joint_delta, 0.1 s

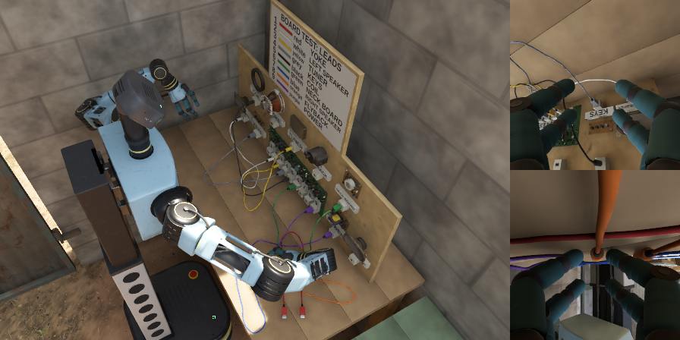R joints 71 59 -111 77 137 -88 134, 315 -277 28, -63 57 -53, -67 -74 0, 22, tips 19 -19 131, 19 19 131, -19 19 131, -19 -19 131. L joints -47 51 62 131 86 -86 -113, 345 413 198, 41 -24 -88, 50 87 0, 40, tips 18 28 131, 19 -28 131, -19 -28 131, -19 28 131. Torso joints 711. Base. Camera -53 -878 1318, 31 58 -75, 88 -47 0

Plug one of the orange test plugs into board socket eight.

R496497499495500502497482t500504500i500496500m500496500r500504500 L500501500500500500501501i500500500m500500500r500500500 B500500500
